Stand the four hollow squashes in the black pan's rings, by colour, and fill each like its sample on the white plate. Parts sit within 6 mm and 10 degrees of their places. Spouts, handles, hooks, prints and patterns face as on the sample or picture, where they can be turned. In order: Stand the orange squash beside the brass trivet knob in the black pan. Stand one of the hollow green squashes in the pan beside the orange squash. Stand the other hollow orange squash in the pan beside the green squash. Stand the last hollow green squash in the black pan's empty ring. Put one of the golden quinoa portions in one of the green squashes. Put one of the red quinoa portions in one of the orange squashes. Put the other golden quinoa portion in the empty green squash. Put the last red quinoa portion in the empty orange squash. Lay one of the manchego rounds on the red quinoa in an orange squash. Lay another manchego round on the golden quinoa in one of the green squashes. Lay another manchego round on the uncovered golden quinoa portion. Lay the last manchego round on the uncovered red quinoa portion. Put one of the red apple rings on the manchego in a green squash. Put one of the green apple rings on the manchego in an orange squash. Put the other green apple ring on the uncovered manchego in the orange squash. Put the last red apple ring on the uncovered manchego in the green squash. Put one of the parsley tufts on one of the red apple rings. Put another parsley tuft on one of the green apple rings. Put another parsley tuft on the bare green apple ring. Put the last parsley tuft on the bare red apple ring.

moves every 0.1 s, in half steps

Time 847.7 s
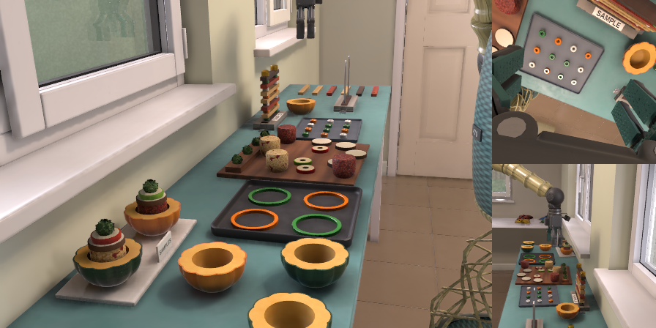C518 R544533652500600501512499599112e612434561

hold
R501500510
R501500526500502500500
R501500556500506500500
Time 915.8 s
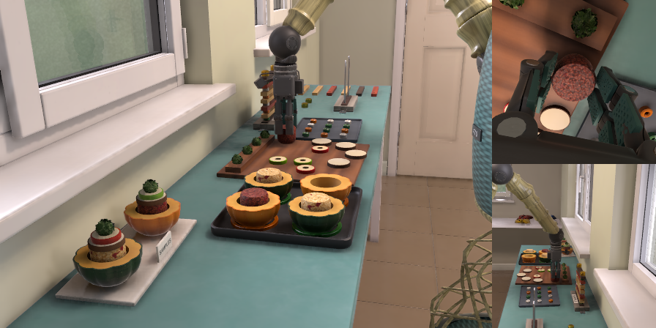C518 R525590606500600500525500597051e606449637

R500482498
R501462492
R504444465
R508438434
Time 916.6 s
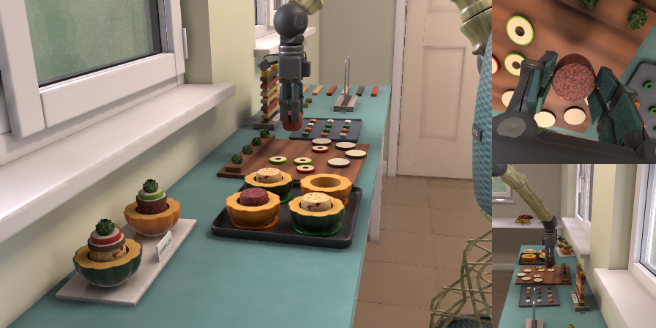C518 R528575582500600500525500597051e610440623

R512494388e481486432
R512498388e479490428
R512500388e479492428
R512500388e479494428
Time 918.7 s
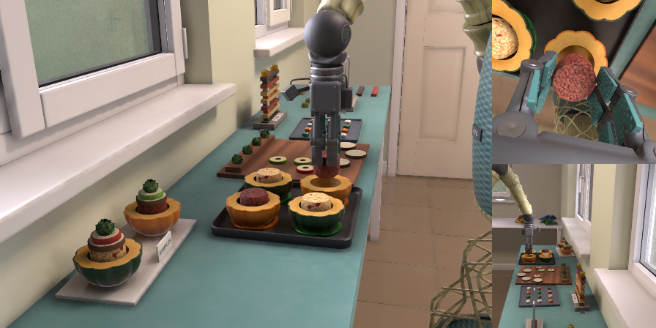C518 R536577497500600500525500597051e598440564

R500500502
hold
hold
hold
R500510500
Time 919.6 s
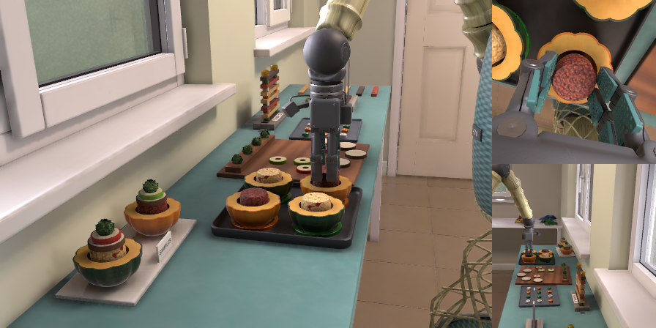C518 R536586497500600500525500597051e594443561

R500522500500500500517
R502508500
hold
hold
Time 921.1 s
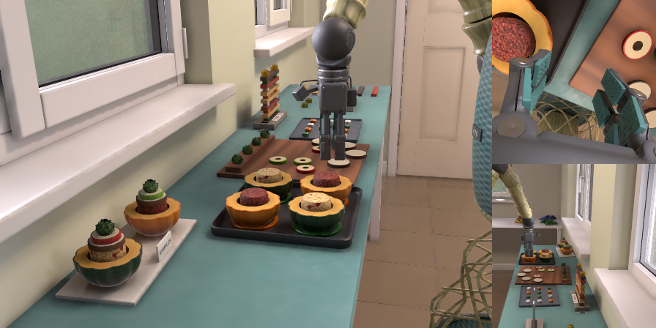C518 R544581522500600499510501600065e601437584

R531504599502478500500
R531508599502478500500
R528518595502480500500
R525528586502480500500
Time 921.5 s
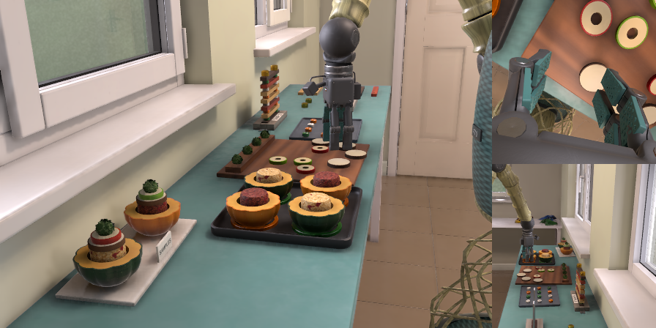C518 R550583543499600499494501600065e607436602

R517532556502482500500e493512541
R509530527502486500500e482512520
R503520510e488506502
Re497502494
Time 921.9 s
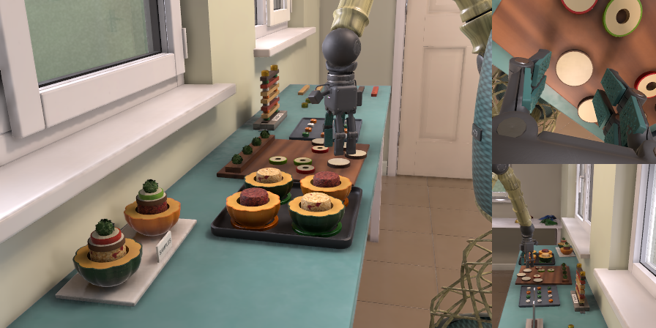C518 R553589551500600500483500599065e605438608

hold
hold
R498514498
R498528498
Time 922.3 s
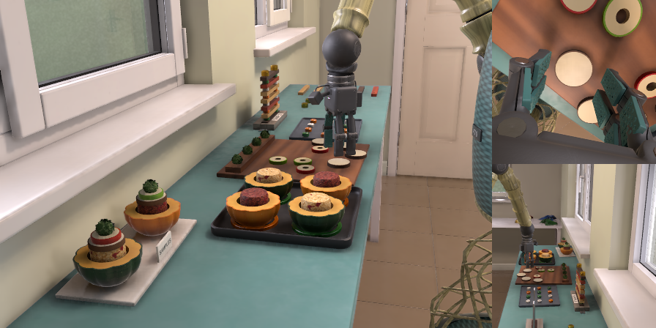C518 R553590552500600500484500599065e604438607

R498532500
R500528500
R502520500
R500514498
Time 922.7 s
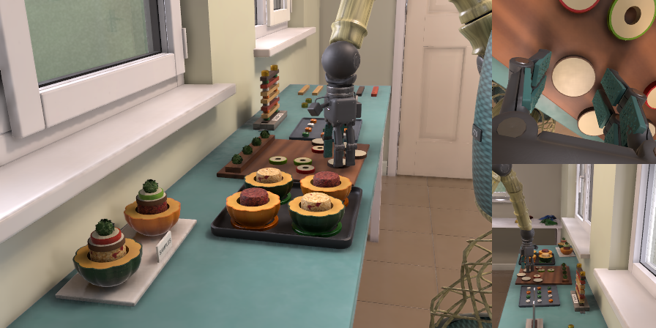C518 R553597551500600500484500599065e600440602

R500508500
hold
hold
R500500498500498500488
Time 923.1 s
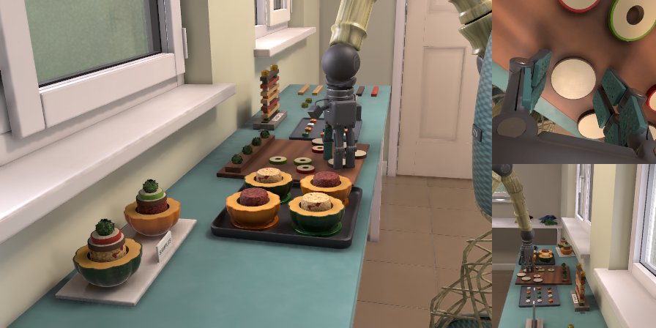C518 R553598552500600500484500599065e599440602

hold
hold
hold
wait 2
R500482500
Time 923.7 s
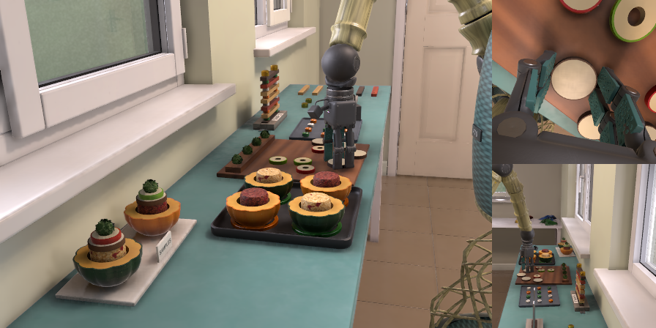C518 R553597551500600500483500599054e599441602

R498462496
R485442478
R468434456
R453444435e491502491
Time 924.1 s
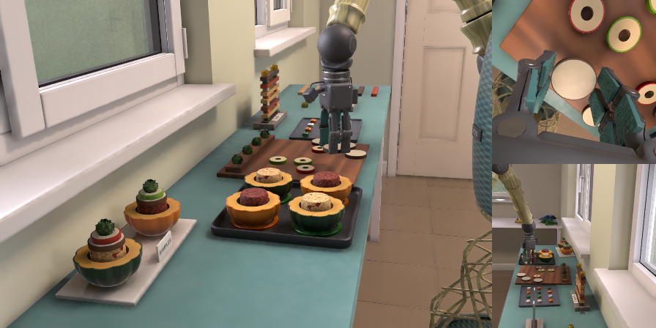C518 R548585545499600500483500599054e604438604

R444460423
R439476417
R439484413
R438492413
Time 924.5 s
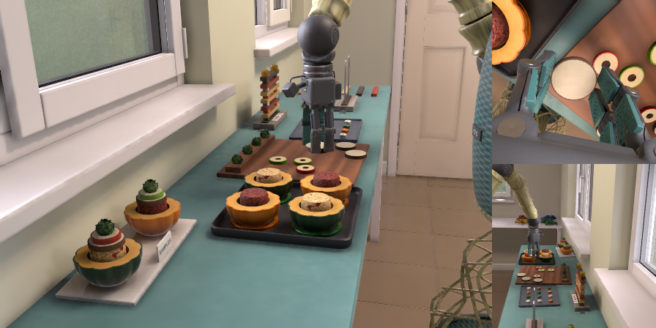C518 R535580527500600501483499598054e596441595

R436496411e448530442
R438500411e448534444
R438500413
R438500413
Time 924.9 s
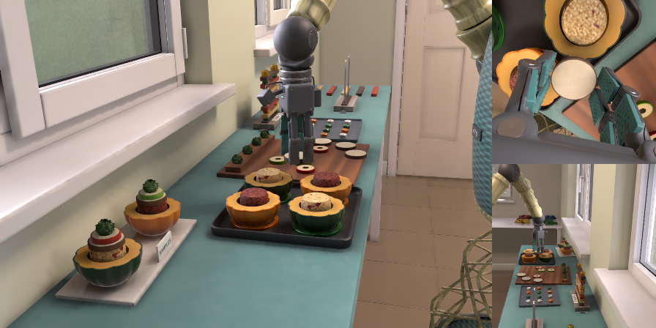C518 R521579508500600501483500599054e585448582

R436500413
R436502413e456542441
R438500413498502500500
R439500415
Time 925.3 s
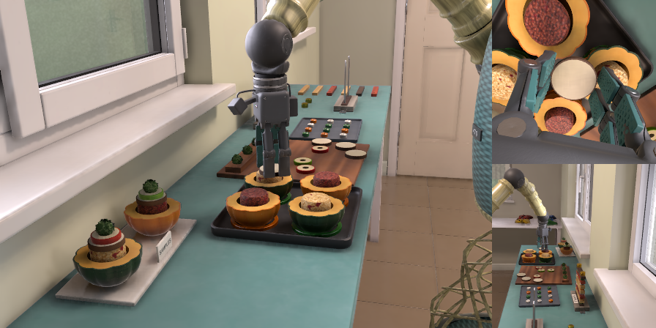C518 R508580489501600500484500599054e576457568

R441500419
R456502437
R471500461
R486498484
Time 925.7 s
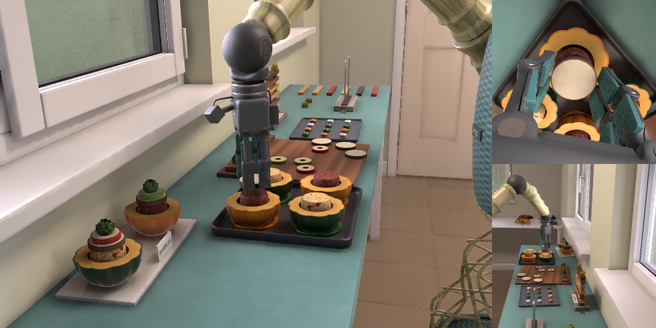C518 R499580477501600500483500599054e570465557

hold
hold
hold
R500514500
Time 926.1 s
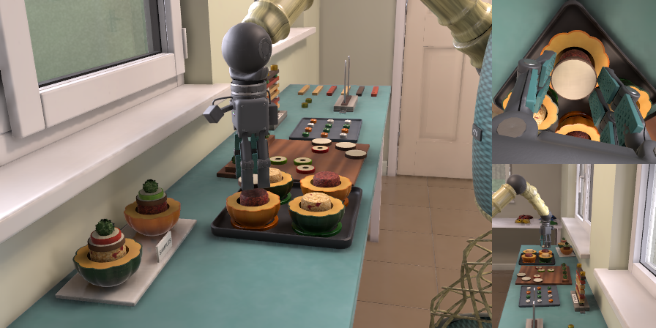C518 R499580477500600500483500599054e570465556

R500526502e490512501
R500524502e490512501
R500512500500500500512e494506501
R500504500
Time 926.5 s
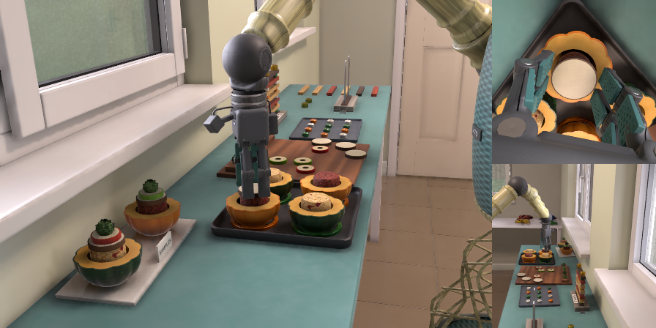C518 R499584477500600500483500599066e568468556

hold
hold
hold
hold
R505484505
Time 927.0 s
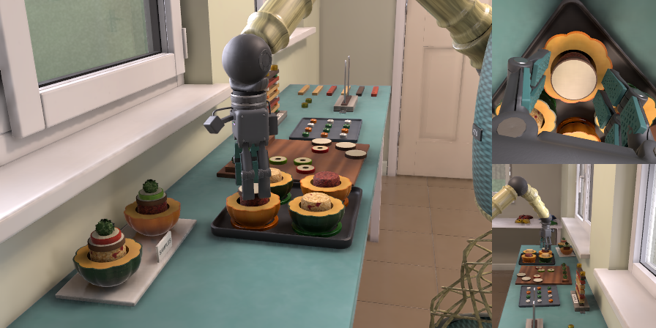C518 R499584477500600500483500599066e568468556

R514472516
R536472546500506500500
R556484574500516500500
R566490588500524500500
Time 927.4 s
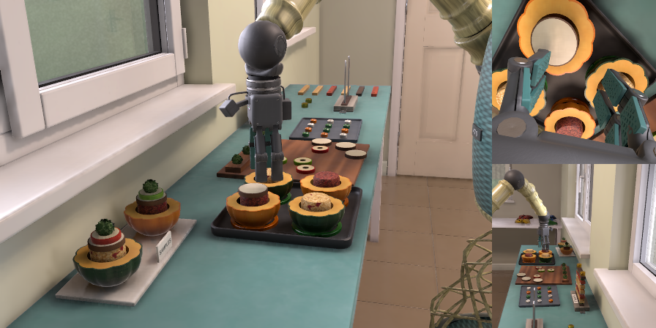C518 R508579489500600500491500600066e575459563

R568494590500528500500e555442553
R568498590500530500500e555448551
R568500590502530498500e556450545
R568498590502530498500
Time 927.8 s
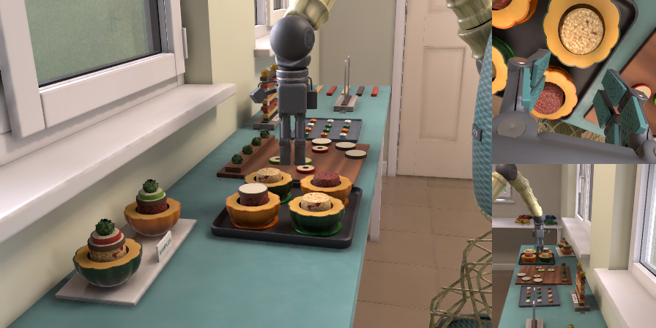C518 R522579508499600500513501599066e587447574

R568500590502530498500
R568500594502530498500
R568500592500530498500e562462541
R568500590500530500500e564464540
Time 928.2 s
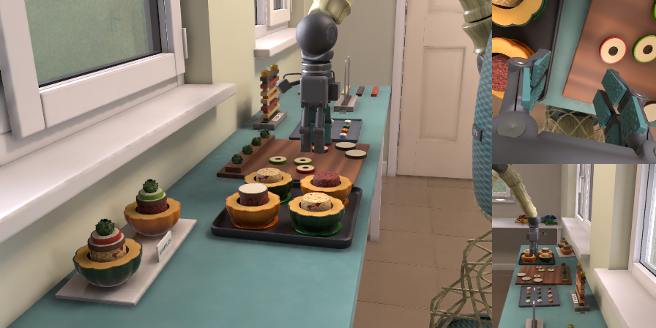C518 R535579526500600499533501595066e601437582

R568500590502530500500e563468536
R568502588502530498500
R568504590502530498500
R566508592502530498500
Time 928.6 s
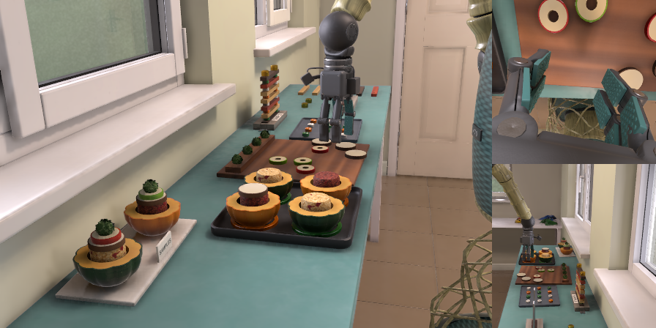C518 R552580548499600499555501583066e615430590

R566512588502530500500
R563522585502530500500
R559532579502530498500e528492511
R539538555502526498500
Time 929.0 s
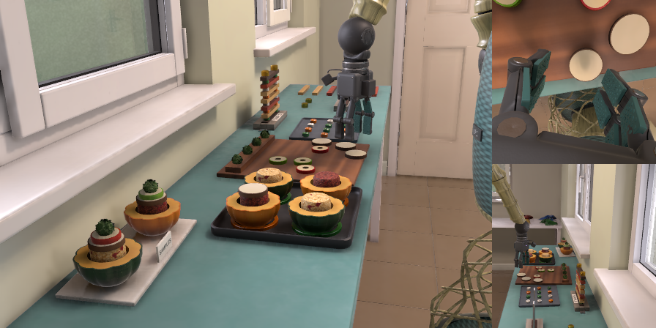C518 R565585566500600499573501569066e625427594

R520536528502518500500
R507522509502510500500
hold
hold
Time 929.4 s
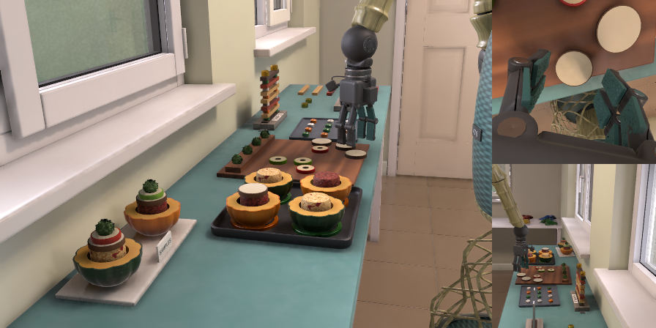C518 R567589568500600500577501564066e623428592

hold
hold
hold
hold
R500502498
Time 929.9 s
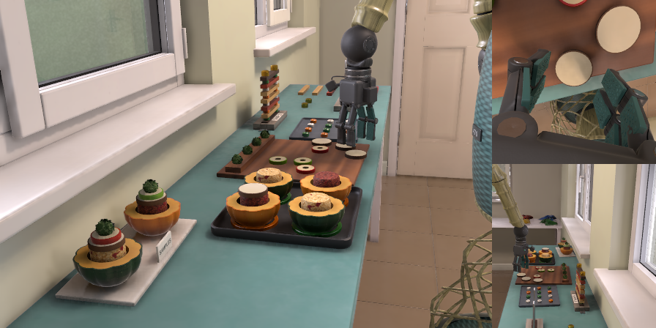C518 R567589568500600500577500564066e623428592

hold
hold
hold
R500514500
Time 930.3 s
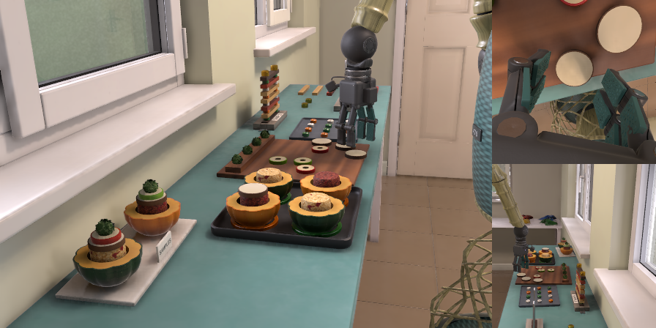C518 R567589568500600500577500564066e623428592

R500528500
R500532500
R500528500
R500522500
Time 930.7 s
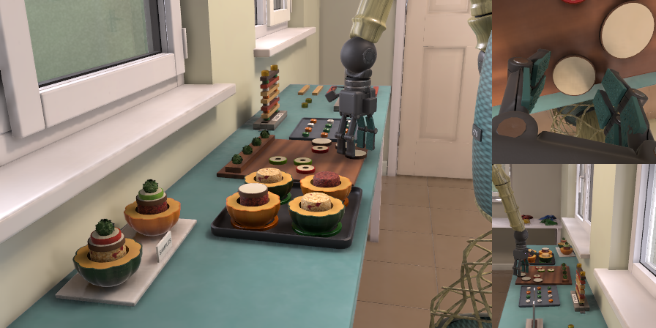C518 R567596568500600500577500564066e616430589

R500514500
R500506500
hold
R500500500
R500500500500500500487
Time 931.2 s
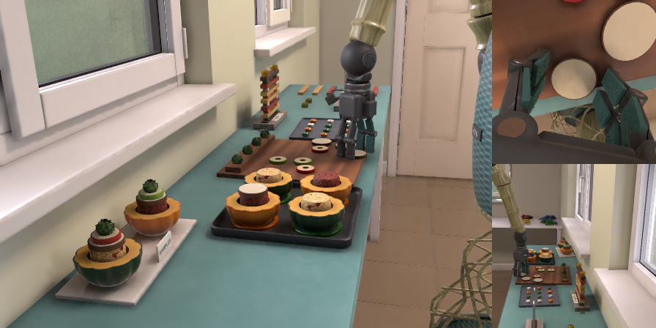C518 R567597568500600500577500564066e614431588

hold
hold
R500500498500500500497
hold
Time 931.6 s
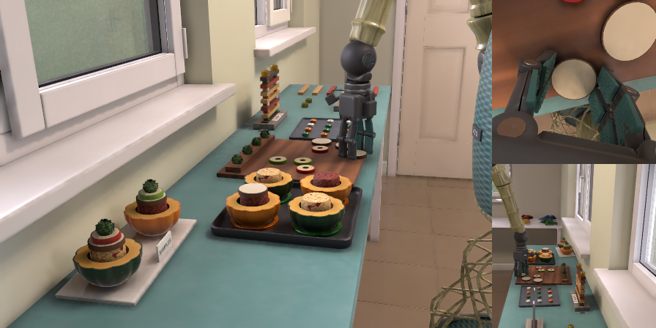C518 R567598568500600500577500564053e614431588

hold
R500500500500500500496
R500500500500500500490
hold
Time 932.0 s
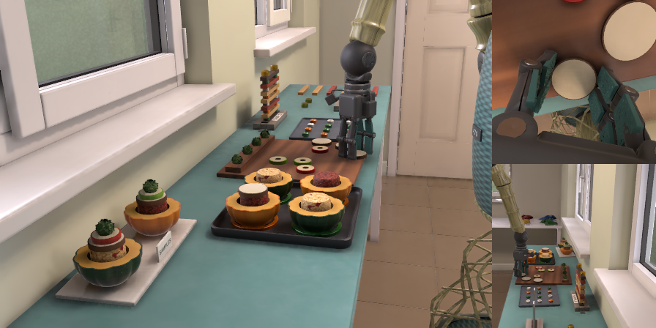C518 R567597568500600500577500564053e614431588

R500500500500500500510
hold
R500500500500500500497
hold
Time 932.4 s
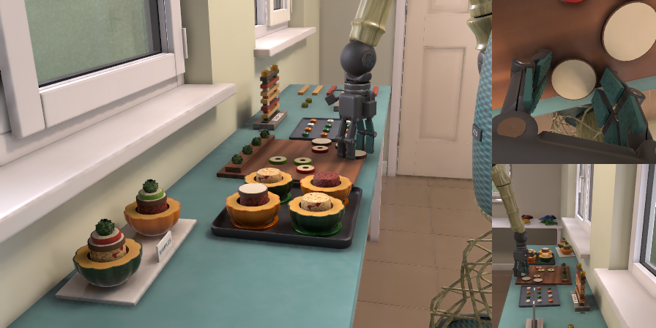C518 R567598568500600500577500564063e614431588

hold
hold
hold
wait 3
Re496502519
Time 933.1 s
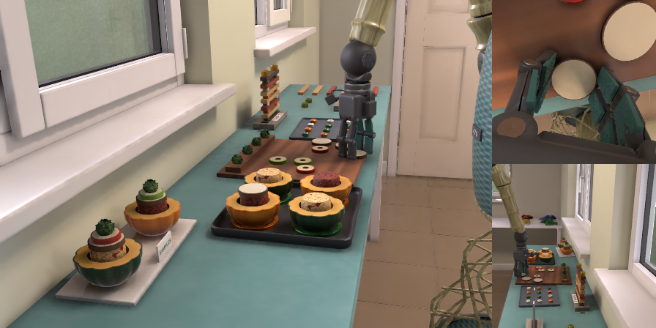C518 R567598568500600500577500564054e614431588

Re495506537
Re495506543
Re493508543
Re491508543
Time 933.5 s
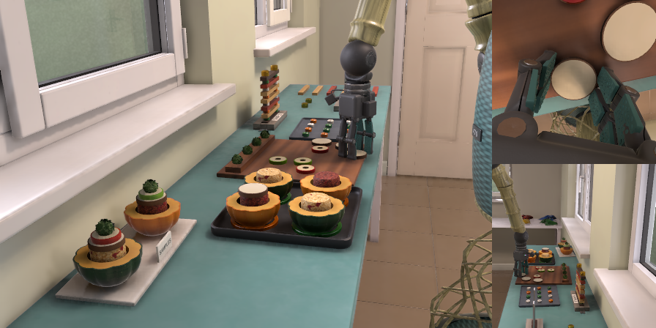C518 R567597568500600500577500564054e613432596

Re492510547
Re492512549
Re492514551
Re493516553
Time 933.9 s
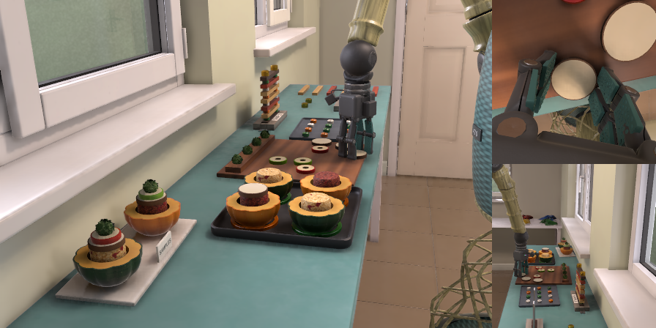C518 R567598568500600500577500564054e611435607

Re491520558
Re489522560
Re490524562
Re488528564
